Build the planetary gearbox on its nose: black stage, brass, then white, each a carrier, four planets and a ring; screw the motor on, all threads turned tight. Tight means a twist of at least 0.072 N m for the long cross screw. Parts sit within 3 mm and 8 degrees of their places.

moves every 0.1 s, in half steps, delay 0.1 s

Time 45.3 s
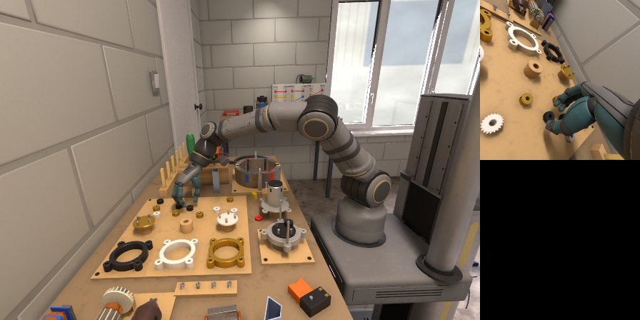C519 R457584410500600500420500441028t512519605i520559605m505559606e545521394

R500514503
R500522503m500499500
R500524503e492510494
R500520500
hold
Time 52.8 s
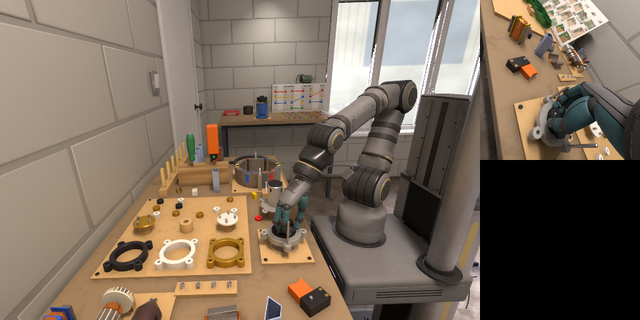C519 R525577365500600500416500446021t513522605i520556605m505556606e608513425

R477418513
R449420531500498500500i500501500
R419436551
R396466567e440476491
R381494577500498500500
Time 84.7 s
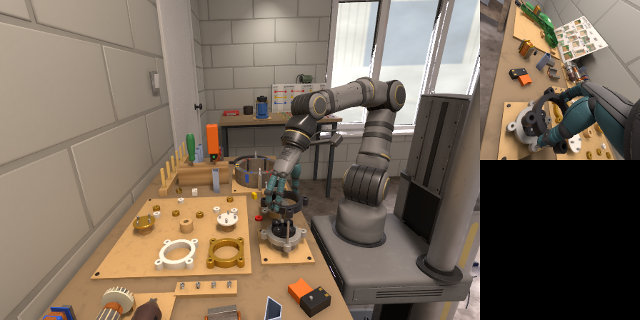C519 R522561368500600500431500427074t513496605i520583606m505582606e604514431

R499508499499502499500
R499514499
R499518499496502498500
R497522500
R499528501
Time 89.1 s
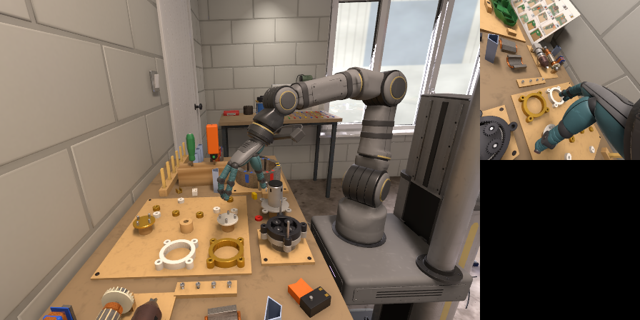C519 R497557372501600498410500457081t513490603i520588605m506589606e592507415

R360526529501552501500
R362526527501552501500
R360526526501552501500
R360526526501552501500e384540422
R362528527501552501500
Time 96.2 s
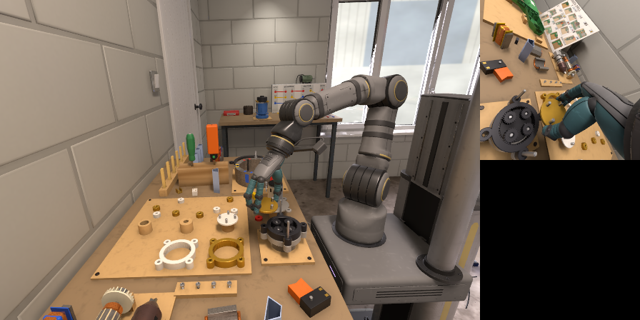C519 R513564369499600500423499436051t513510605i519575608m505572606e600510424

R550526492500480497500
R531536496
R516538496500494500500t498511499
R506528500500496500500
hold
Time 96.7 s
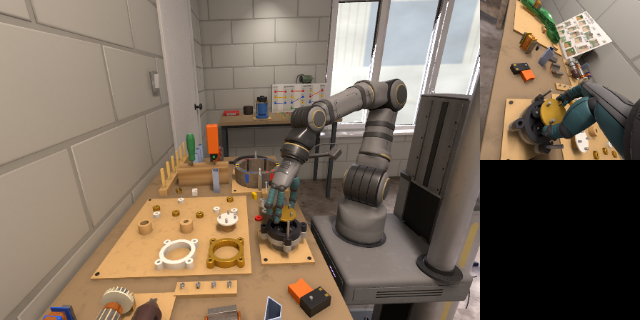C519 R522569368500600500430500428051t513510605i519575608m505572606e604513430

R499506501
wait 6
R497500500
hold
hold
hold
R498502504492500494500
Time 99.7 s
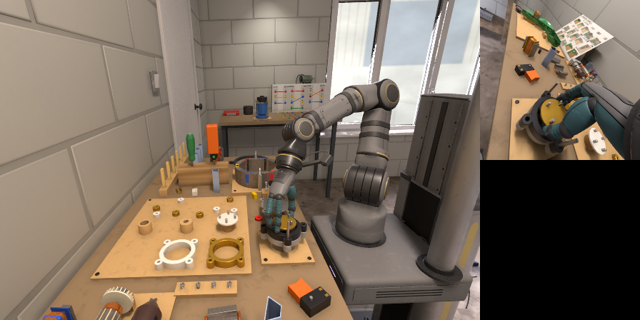C519 R522575369508599488432497427052t513509605i519576608m505572606e600514433

Rt500499500i500501500m500502500
R499492501t500499500
R499478501i500499500
R494456503t500497500i500499500m500502500
R490432507t500494500i500503499m500504500
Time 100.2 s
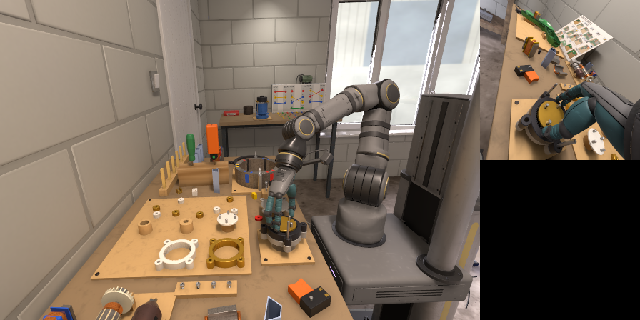C519 R522573369508599488432497427055t513508605i519576608m505574606e601514433

R471420516501502501500m500503500
R445420532504506502500i500504498
R419440548506508503500i500501499
R397470560507510502500i500499499e445476467
R386496568507512505500i500498499
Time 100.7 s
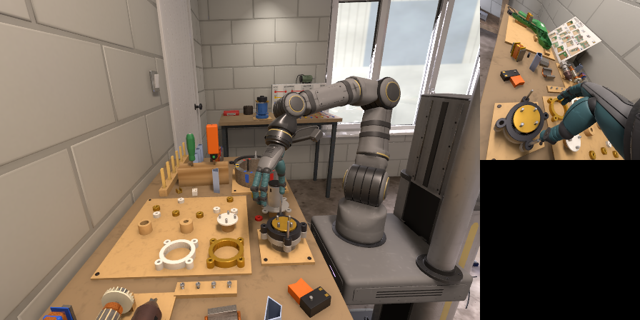C519 R514560373507599490430498429063t513502605i519580606m505577606e599512430

R380514570507512505500
R378522572508512506500i501499500
R378526572508512503500
R383526570510512505500
R387520566510512507500e396500323
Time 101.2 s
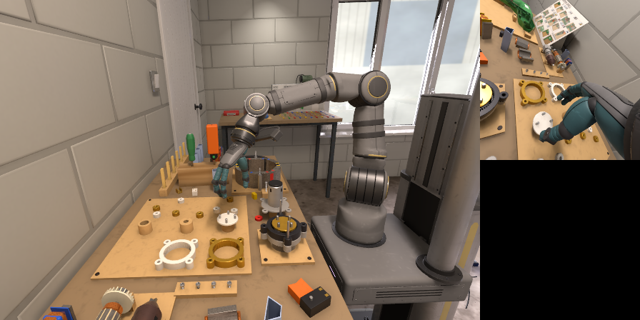C519 R493562385505600493425499434063t513502605i520577605m505577606e585507420

R391516562510510510500e389522330
R394526560508510509500
R404544556505508506500
R426562544504508504500
R452570531
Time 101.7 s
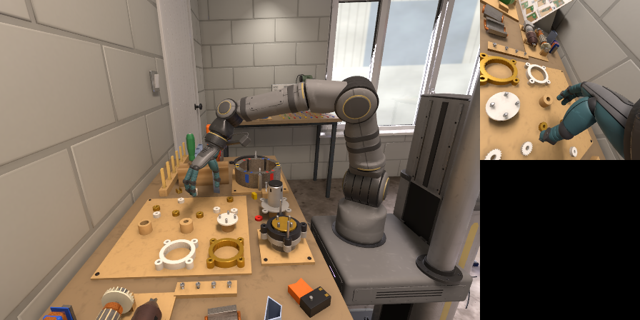C519 R473567397501600499421500439062t513502605i520577606m505577606e564511392

R475564517
R488550508501502501500
R496532504
hold
hold
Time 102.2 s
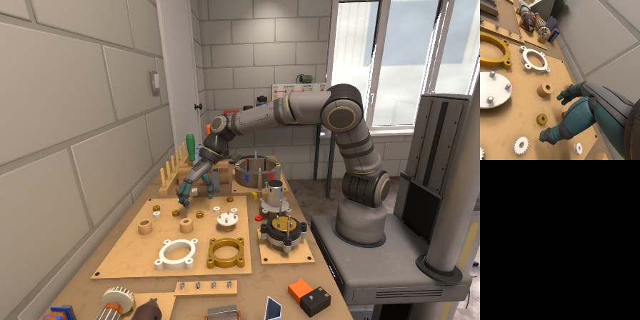C519 R466578401500600500419500441062t513502605i520577606m505577606e556515389

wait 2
Rt500499500i500501500
R500502500t500504500i500495500m500494500
R500506500t500510500i500489500m500489500
R500510500m500488500
R500512500t500509500i500490500m500488500
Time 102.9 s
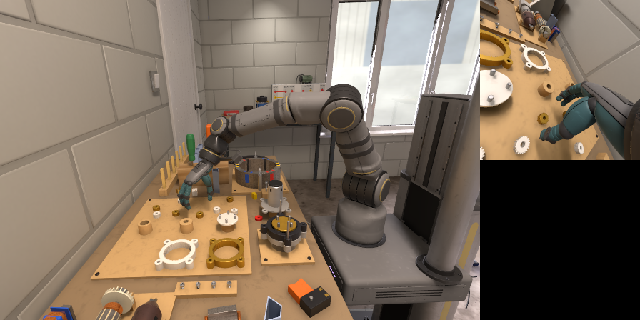C519 R466579401500600500419500441058t513504605i520575606m505574606e556515389

R500514500t500509500i500489500m500494500
R500514500t500509500i500494500m500494500
R500514500t500499499i500498499m500498499
R500512500t500504499i499496499m500494499
R500512500t500502500i500498500m500498500
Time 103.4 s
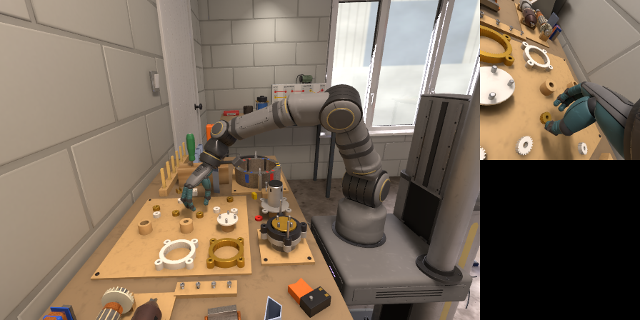C519 R466582401500600500419500441030t513518605i520560605m505560606e555515389

R500512500t500503500i500499500m500499500
R499512501t500508499i500497500m500497499
R499514501t500501500i500499500m500500499
R499514501i500501500m500501500
R500514500t500498500i500501500
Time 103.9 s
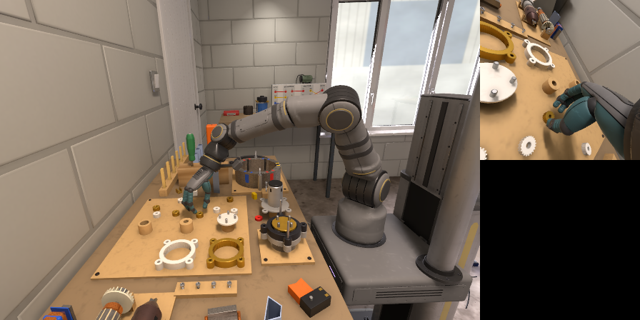C519 R466584400500600500419500441021t513523604i520556605m505556604e555516389

R501518501i500501500
R501520501e492506491
R501518501
R499510501
R499504501
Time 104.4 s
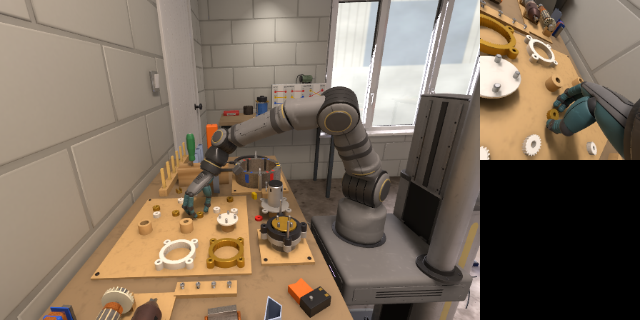C519 R467587401500600500419500441024t513521604i520558605m505558605e554516388

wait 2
Rt500502500i500498500m500498500
R500502500t500504500i500496500m500496500
Ri500496500m500496500
Rt500504500i500495500m500496500
Ri500495500m500496500
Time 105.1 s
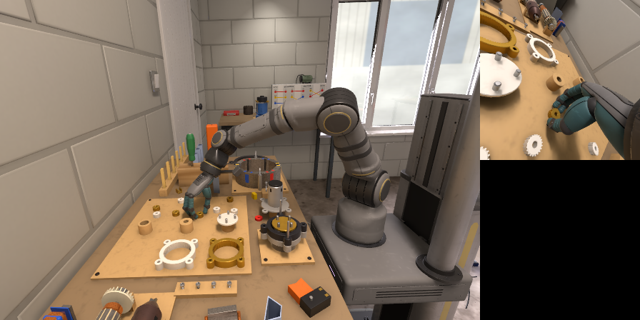C519 R466588400500600500419500441018t513524604i520555605m505554605e553517388

Rt500499500i500495500m500498500
Rm500501500
R499496501t500505499i499499499m500498499
R501480501t501512497i499498498m500496498
R507462499i499498499
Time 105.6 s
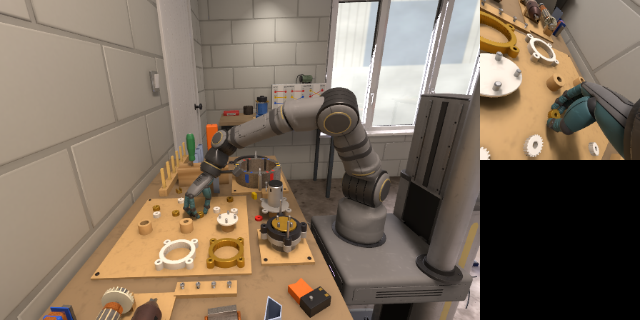C519 R466588400500600500419500441016t513523604i520550605m505553605e553517388

R523448490500498500500t501507498
R545442478500494500500t500507498i499496499
R571446465500492500500m500495498
R592448455500492500500t500508498
R599460454500492497500t501510497i499495498
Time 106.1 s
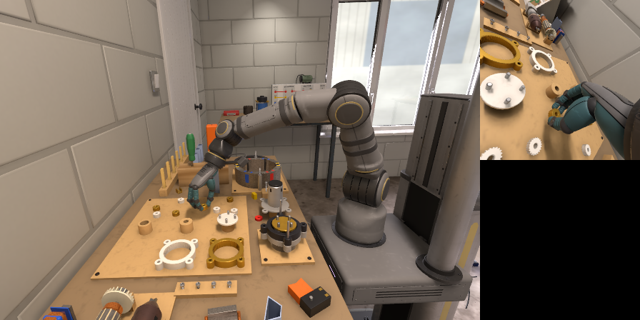C519 R472580398500600500421500439013t513526604i520551605m505552605e562512390

R595470456499492496500t501511497m499494498
R588474457497492497500t501512497
R592468453497490500500i500495499
R605456446500490503500
R618448442501490501500i499494498
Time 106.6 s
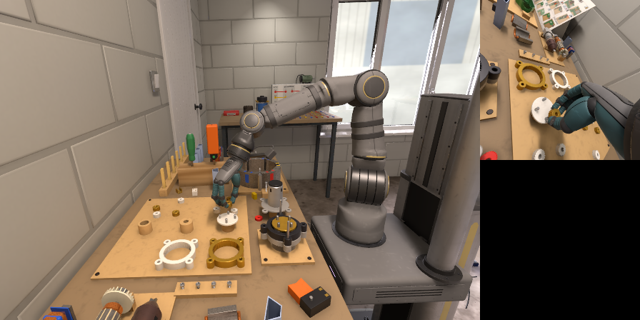C519 R490573389501600499424501435012t513526604i520551605m505552605e583507418

R623448441501490501500
R618452445503490500500
R608458449501490499500
R591468457501492499500
R575478463
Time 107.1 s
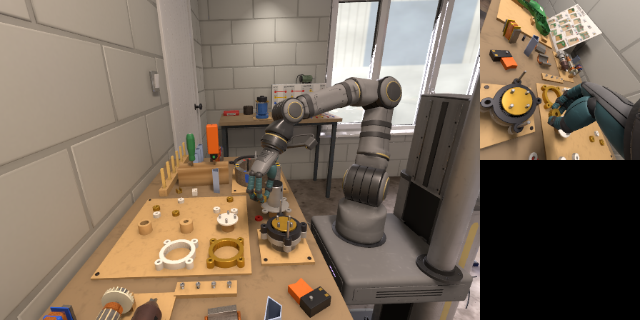C519 R513564378499600500428500430012t513527604i520550605m505552605e601512430

R559496473500494497500
R545516478
R529532487
R514538492
R506530497
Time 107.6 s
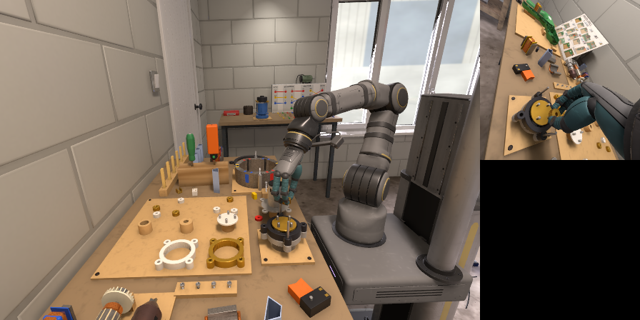C519 R524564372500600501431500428012t513527604i520550605m505552605e607516433

R500518500
hold
hold
hold
hold
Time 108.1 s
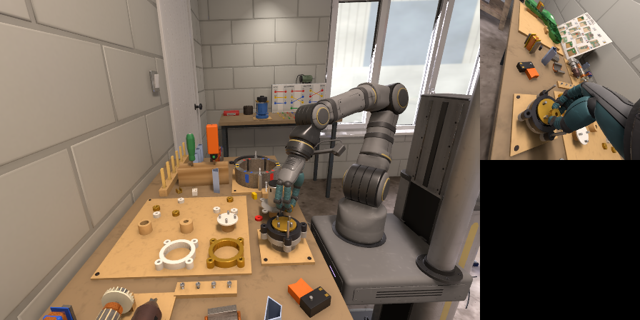C519 R525567372500600500431501428012t513527604i520550605m505552605e608516433

R499504499
R500510497
R502514496
R500516497
R500516500
R499518501
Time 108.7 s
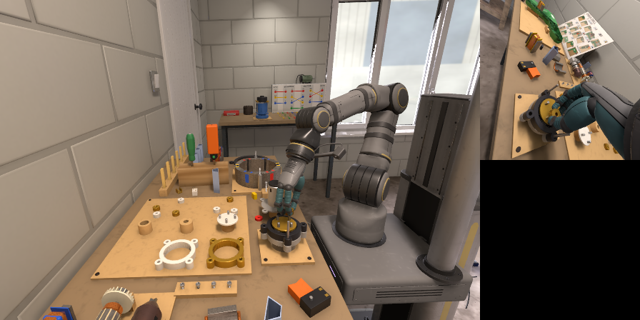C519 R526569371500600500431501428012t513527604i520550605m505552605e608516433

R499520501
R499520501
R499516501
hold
hold
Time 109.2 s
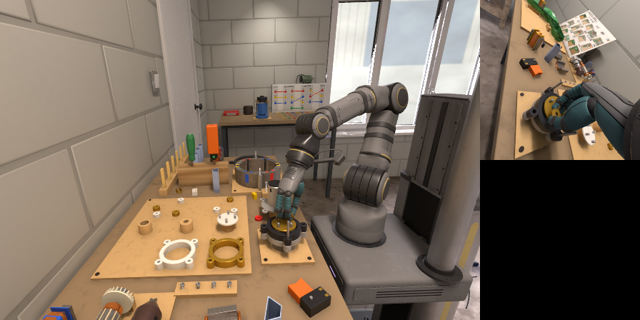C519 R526573371500600500431501428012t513527604i520550605m505552605e607516433

Rt500511496i499495499m500493497
R499500501
hold
Rt500508498i499496499m500495498
R499500501t500503499i500499499m500498499
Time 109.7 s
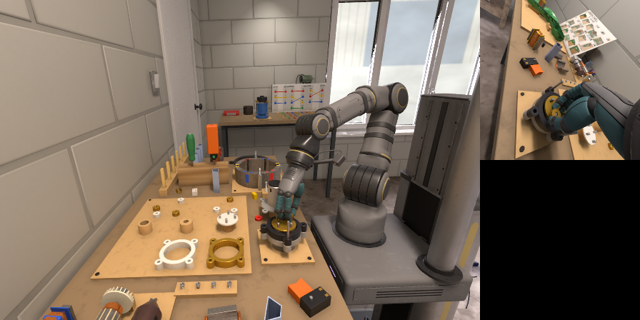C519 R526573371500600500431501428012t513527604i520551605m505552605e607516433

R499502501t500499500i500501500m500501500
Rt500499500i500501500
Rt500499500i500502500m500502500
Rt500498500i500503500m500503500
R499498501t500495500i500507500m500506500
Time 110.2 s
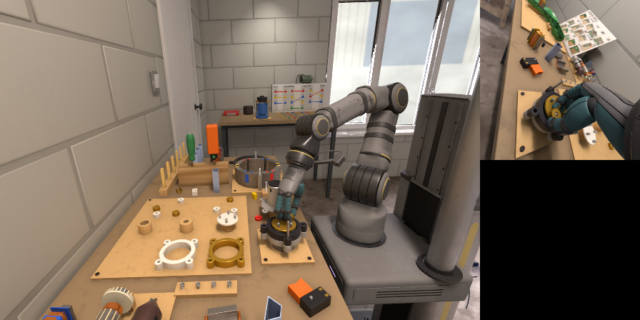C519 R526574371500600500431501428016t513525604i520552605m505554605e607516433

R499484501t500495500
R497464503m501503500
R493440507
R485424516500502500500
R467424541500504500500e494500505
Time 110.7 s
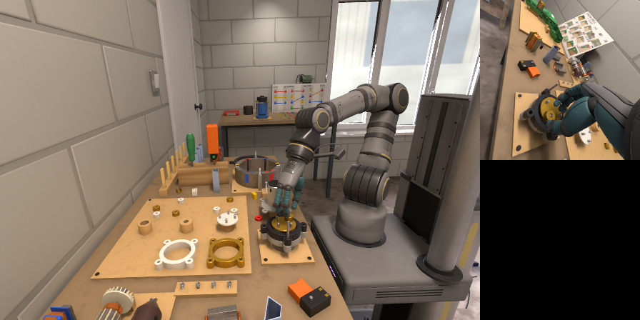C519 R525570372500600500431501428027t513520604i520559605m505559605e608516433

R449438569500508500500
R433470592500508500500
R422500605500510500500
R419522610500510500500
R418534611500510500500
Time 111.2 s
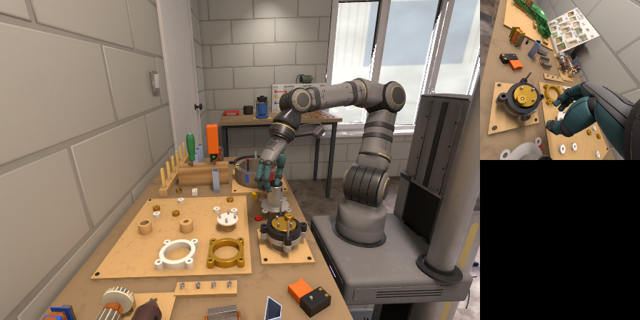C519 R515560386501600500428500431027t513519604i520559605m505559605e605515433

R418538614501510501500
R418538614501512501500
R418538614501512501500e438488498
R419540613501512501500e431490502
R424546606501510501500e429496509
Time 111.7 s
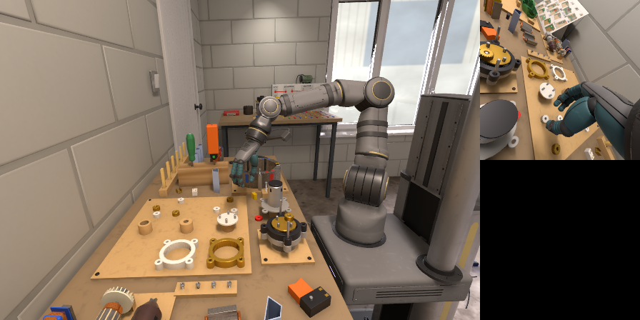C519 R499567407501600499423500436027t513519604i520559605m505559605e596512432

R431554594503510500500e433502516
R449564569503508500500e445508521
R466570545e458512522
R481564523
R491554511
